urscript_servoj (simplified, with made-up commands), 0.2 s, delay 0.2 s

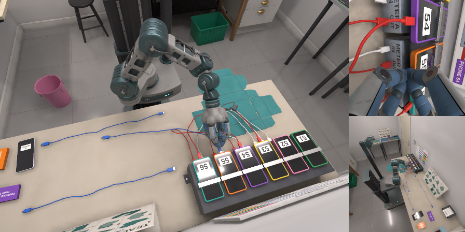R joints 37 -109 25 108 51 18 89, 555 220 934, 77 -1 -64, 44 -71 54, 0, tips 0 -8 158, 9 0 158, 0 9 158, -10 0 159. Torso joints 520. Base. Camera 779 -64 1668, -47 17 -86, 29 96 2
servoj([0.6437, -1.9091, 0.4358, 1.8917, 0.8852, 0.3221, 1.5530])
rq_move(255)
set_thumb([0.000, -0.008, 0.158])
set_index([0.009, 0.000, 0.158])
set_middle([0.000, 0.009, 0.158])
set_ring([-0.010, 0.000, 0.159])
set_torso([0.520])
set_base([0.000, 0.000, 0.0000])

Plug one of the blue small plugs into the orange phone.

servoj([0.6410, -1.8824, 0.4432, 1.8764, 0.8732, 0.3144, 1.5357])
set_thumb([0.000, 0.023, 0.136])
set_index([-0.034, 0.000, 0.121])
set_middle([0.000, -0.033, 0.122])
set_ring([0.033, 0.000, 0.122])
set_base([0.000, 0.000, 0.0004])
